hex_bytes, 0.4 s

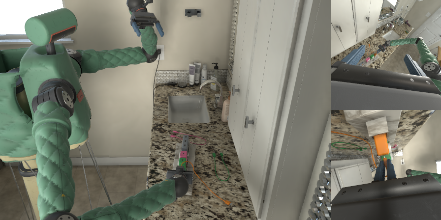R 53 947 1071, 11 41 91, -99 1 12, 8. L -77 387 1372, 36 49 -79, -85 -17 -49, 110. Base. Camera 1074, -1 50 87, 100 2 0

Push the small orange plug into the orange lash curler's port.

83A7FB81C800800800FF2800800800800800800000800800800
